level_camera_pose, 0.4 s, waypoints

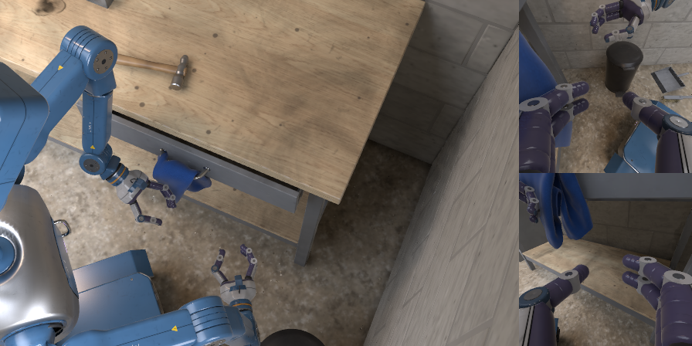R -48 1747 508, -14 20 97, 99 0 14, 40, tips 0 -29 146, 12 28 146, -12 28 146. L -236 1701 608, 69 59 -42, -52 0 -85, 40, tips 0 29 145, 12 -27 147, -12 -28 146. Camera 2424, 1 92 39, 100 -1 0
R488937377486520597599500514040t500500500i500500500m500500500 L441925402569559458448500415040t500500500i500500500m500500500

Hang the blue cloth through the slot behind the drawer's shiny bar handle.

Rt500499500 L432923395567559455445499417041i500499500
